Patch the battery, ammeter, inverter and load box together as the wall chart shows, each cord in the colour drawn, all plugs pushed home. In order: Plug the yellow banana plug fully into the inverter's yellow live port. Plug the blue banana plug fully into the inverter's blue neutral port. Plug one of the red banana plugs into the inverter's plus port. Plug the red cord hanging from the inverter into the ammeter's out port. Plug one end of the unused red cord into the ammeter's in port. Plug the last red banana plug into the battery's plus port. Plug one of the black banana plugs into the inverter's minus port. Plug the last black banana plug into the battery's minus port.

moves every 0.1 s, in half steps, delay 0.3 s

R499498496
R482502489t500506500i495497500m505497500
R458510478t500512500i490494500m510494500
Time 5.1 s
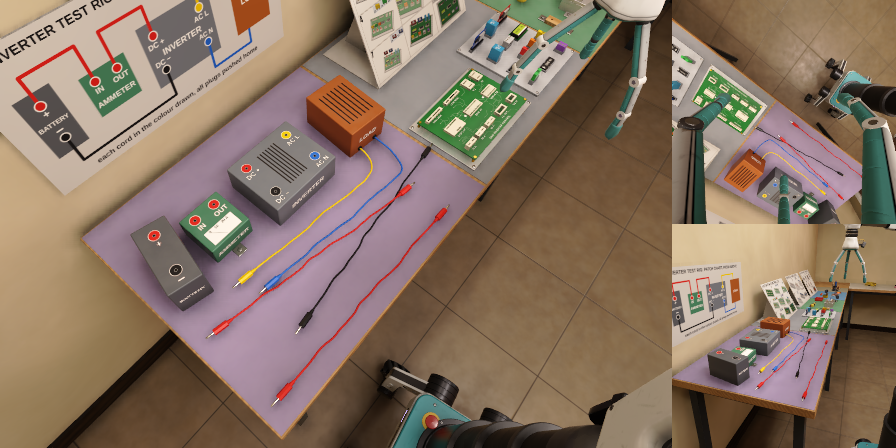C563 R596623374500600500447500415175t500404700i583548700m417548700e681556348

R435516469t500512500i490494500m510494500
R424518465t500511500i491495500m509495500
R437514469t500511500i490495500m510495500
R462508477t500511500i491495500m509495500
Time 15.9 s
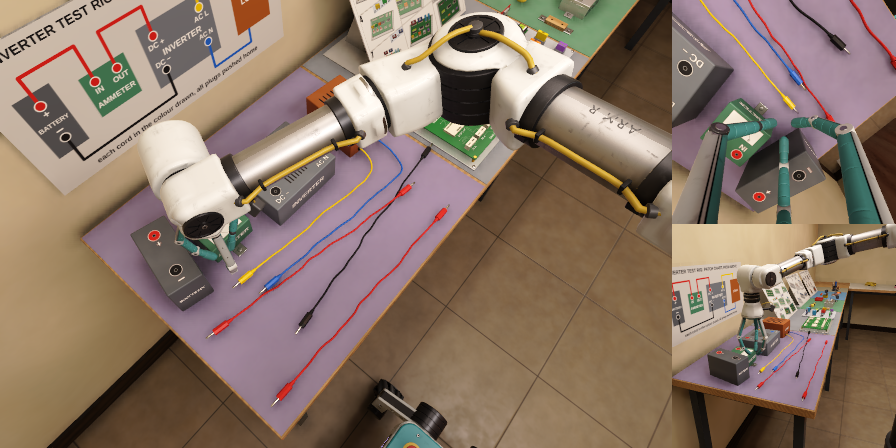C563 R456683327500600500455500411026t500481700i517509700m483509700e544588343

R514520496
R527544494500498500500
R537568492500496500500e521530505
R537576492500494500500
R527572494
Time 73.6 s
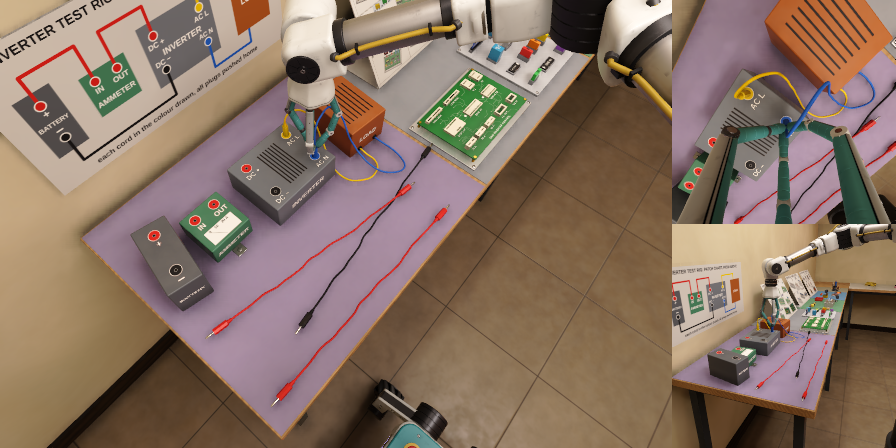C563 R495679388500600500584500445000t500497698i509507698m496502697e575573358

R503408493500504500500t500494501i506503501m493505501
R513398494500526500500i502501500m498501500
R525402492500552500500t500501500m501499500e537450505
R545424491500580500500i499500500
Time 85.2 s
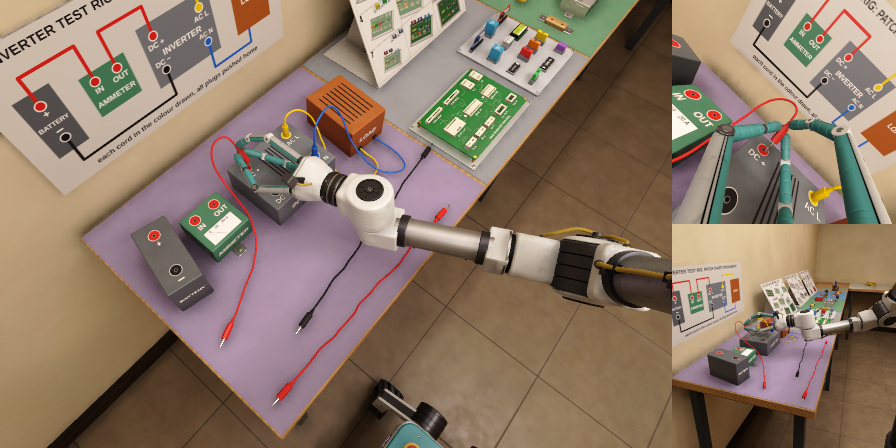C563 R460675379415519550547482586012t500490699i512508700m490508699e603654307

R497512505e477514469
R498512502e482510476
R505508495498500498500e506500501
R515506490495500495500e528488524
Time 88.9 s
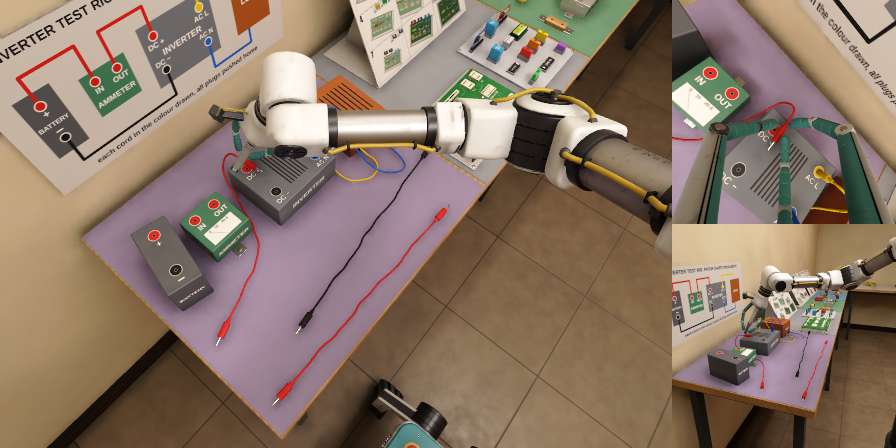C563 R460679381472594517541496591024t500482699i516509699m485510699e565611345

R499492496
R504494497495500491500
hold
hold
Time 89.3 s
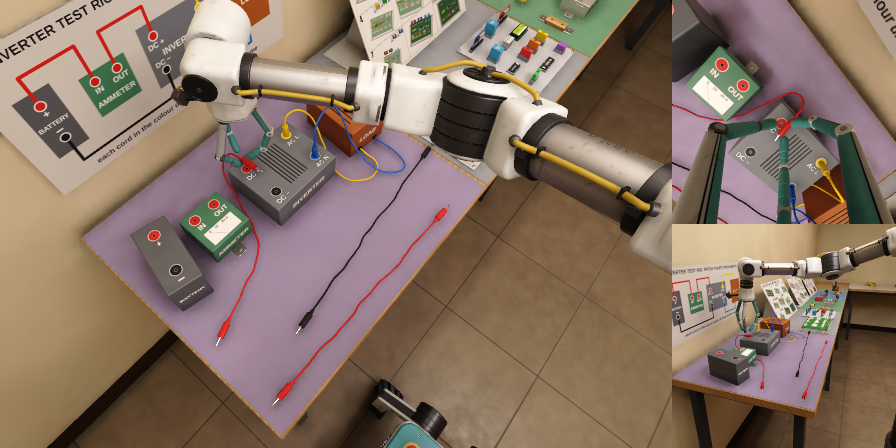C563 R459677379498600501540500592024t500481699i516509699m484509699e544601338

hold
R501498496
R501498496
hold
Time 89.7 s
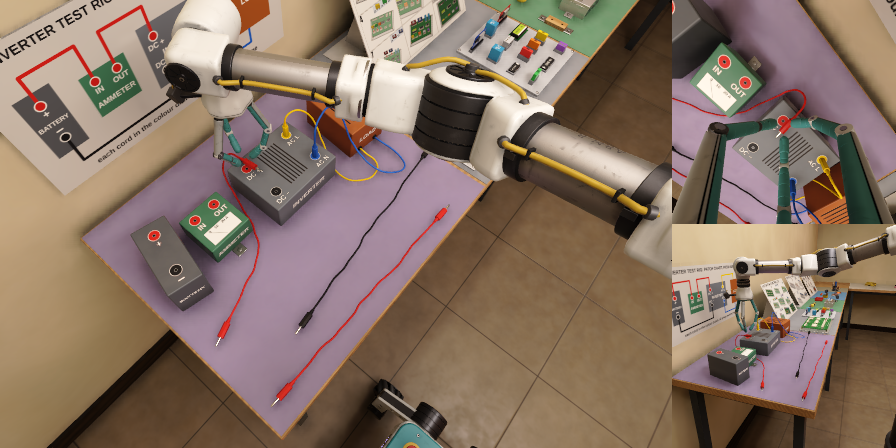C563 R460677380500600499540501592024t500481699i516509699m484509699e542600337

R501500496
R503500495
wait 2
R501498496
hold
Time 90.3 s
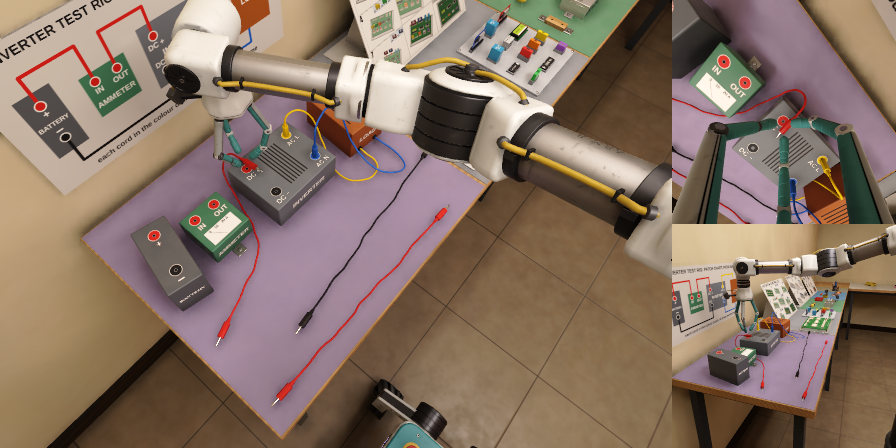C563 R460678379500600499540500592024t500481699i516509699m484509699e543600338

hold
Rt500502500i497498500m503498500
Rt500504500i496498500
Ri496498500m504498500
Rt500503500i496498500m504498500
Rt500504500i496498500m504498500
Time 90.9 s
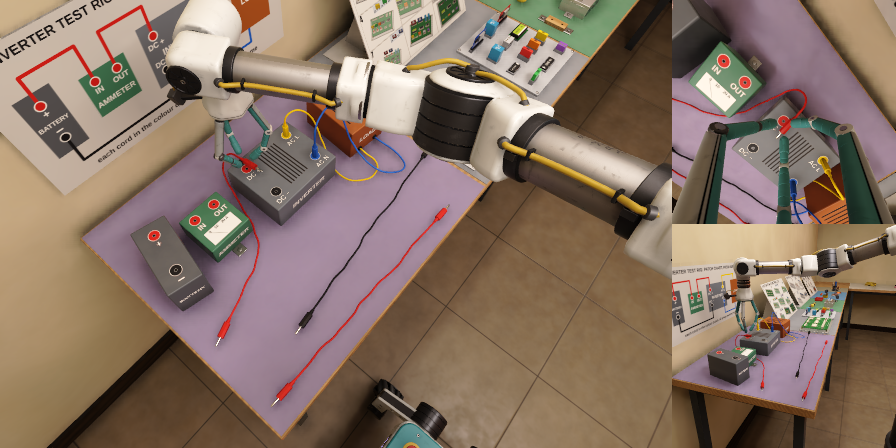C563 R460678379500600499540500592023t500482699i515509699m485509699e543600337

Ri496498500m504498500
Rt500504500i496497500m504498500
Rt500503500i496497500m504498500
Rt500503500i496497500m504497500
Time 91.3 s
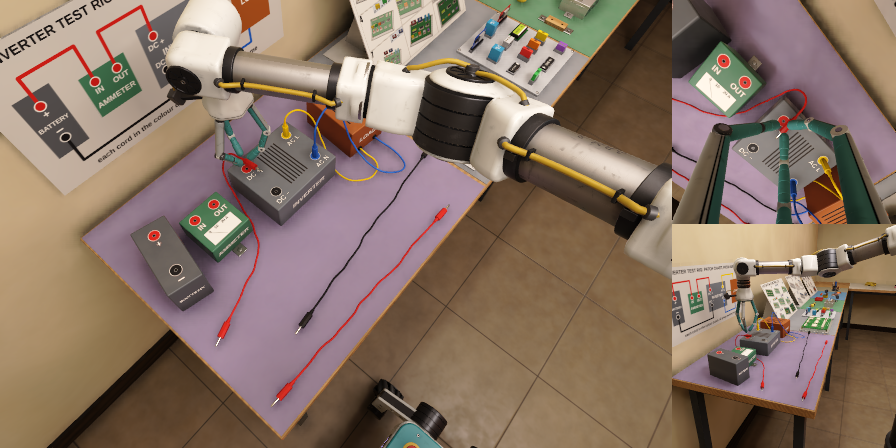C563 R460678379500600499540500592010t500488699i509506699m490506699e543600337

Rt500503500i496498500m504497500
Rt500503501
Rt500504501
R501500496t500505500
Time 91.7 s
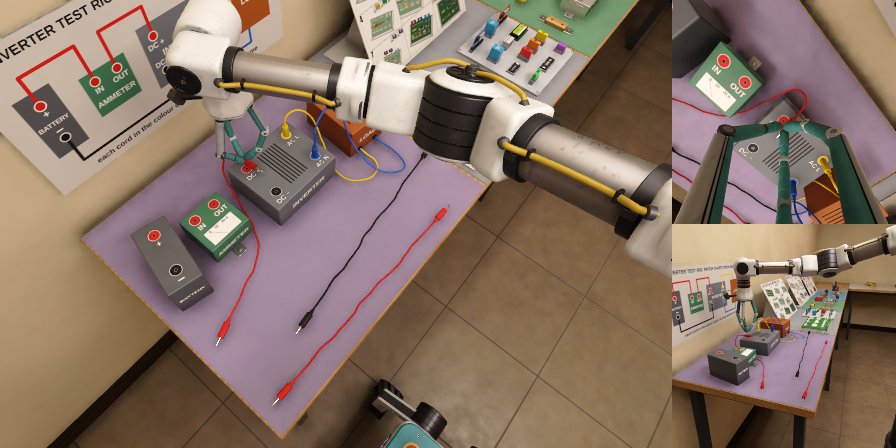C563 R460678379500600499540500592001t500492699i505502700m494503700e543600337

R501508496t500504498i493496497m506496497
R501516496t500505498i491495497m508495497
R501522496t500505498m508495497
R501524496
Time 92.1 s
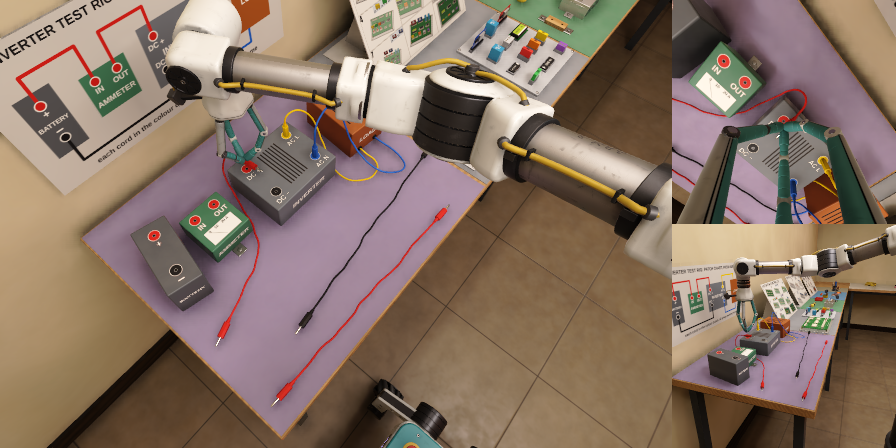C563 R460678379500600499540500592000t500494700i505503700m495503700e542600337

R501524496
R501520496
R501512496
hold
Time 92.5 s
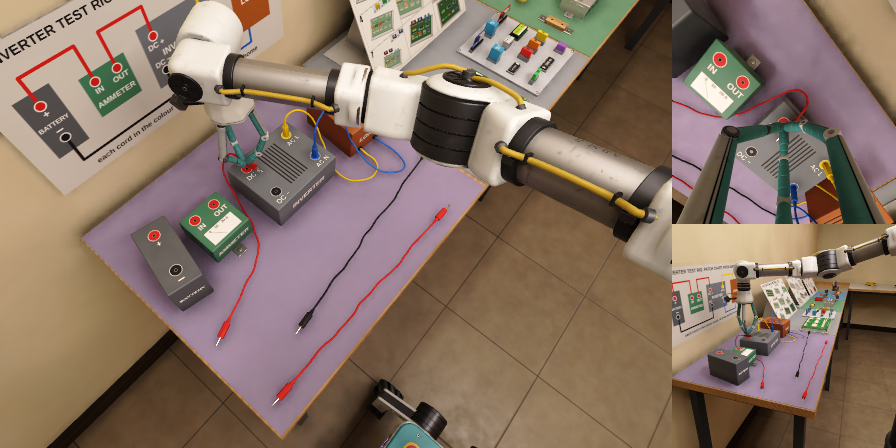C563 R460682379500600499540500592000t500494700i505502700m495503700e542602336

hold
R502500498
hold
Ri493496497
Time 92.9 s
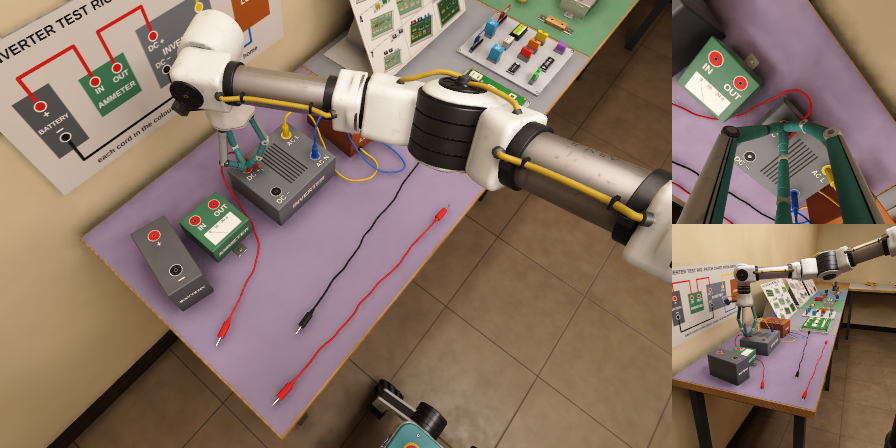C563 R460684379500600499540500592000t500494700i505502700m495502700e541602335

Rt500505498m507496497
R502484498t500502498i496498497m504498498
R502466498t500495499i503502498m496502499
R502456498t500489500i511506500m489506500
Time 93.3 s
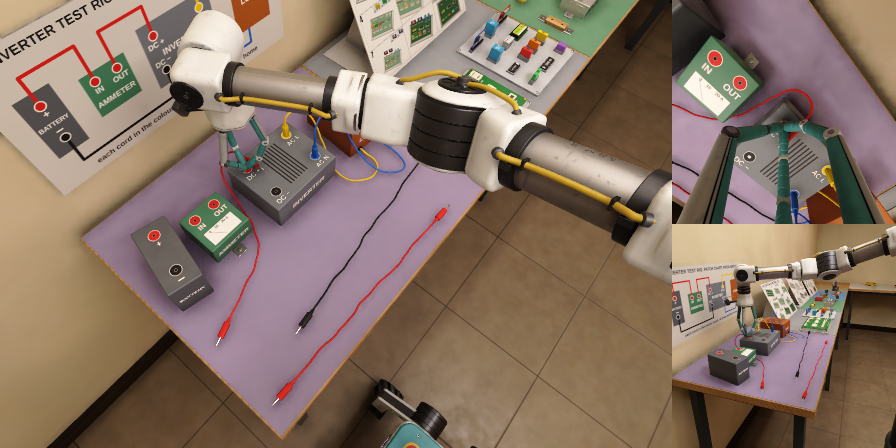C563 R460685379500600499540500592000t500494700i505502700m495502700e541602335

R503460495t500489500i512507500m489507500
R501472494i508505500
Rt500498500
Ri500501500
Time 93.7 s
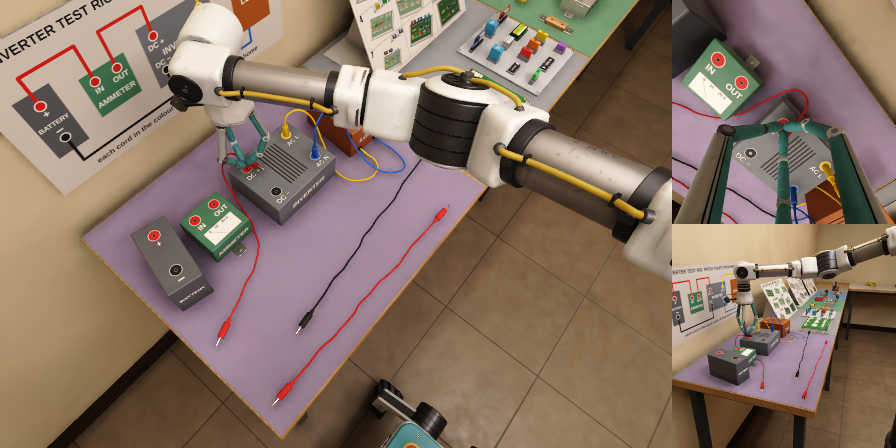C563 R460680380500600500540500592014t500485699i511506699m488506699e542601337

hold
hold
hold
hold
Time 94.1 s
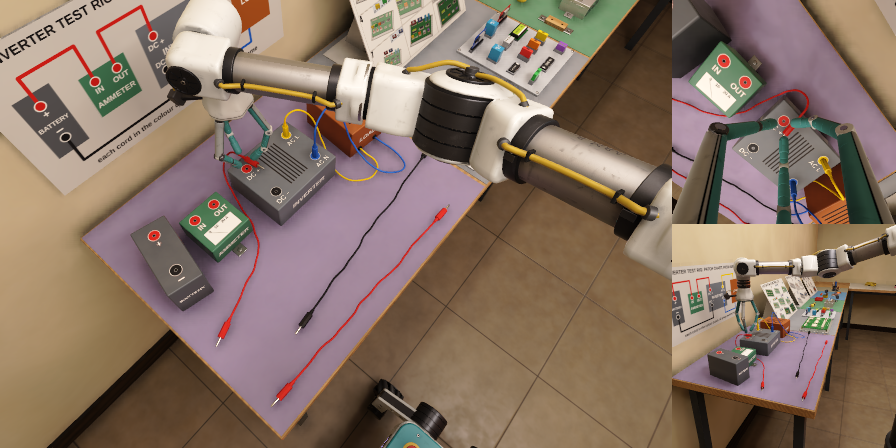C563 R460678379500600500540500592025t500481699i516509699m483509699e543601337

R500496498
hold
hold
R501496496
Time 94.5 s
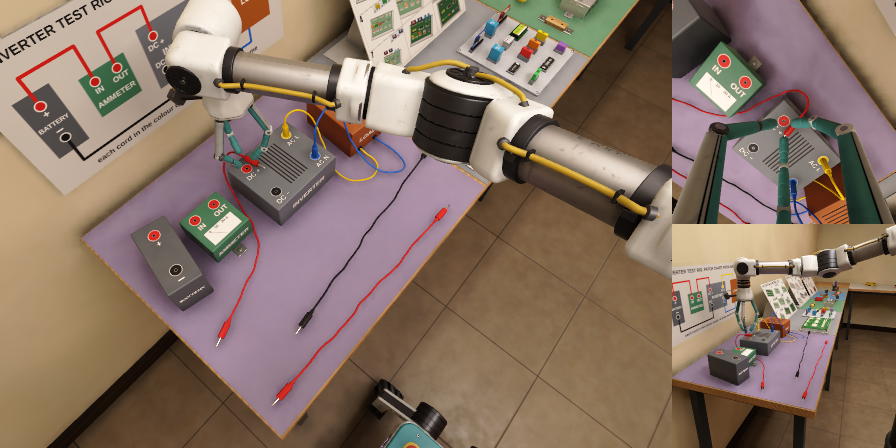C563 R460678379500600499540500592025t500481699i516510699m483509699e542601337

hold
hold
hold
hold
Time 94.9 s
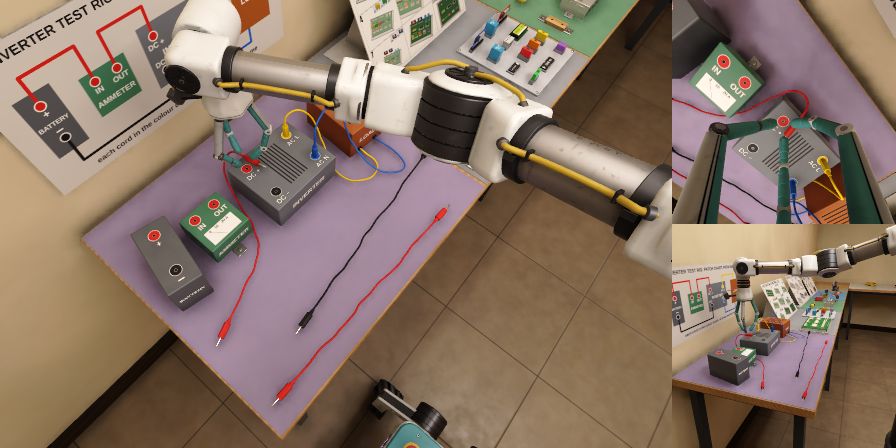C563 R460678379500600499540500592025t500481699i516510699m483509699e542600337

hold
hold
hold
hold
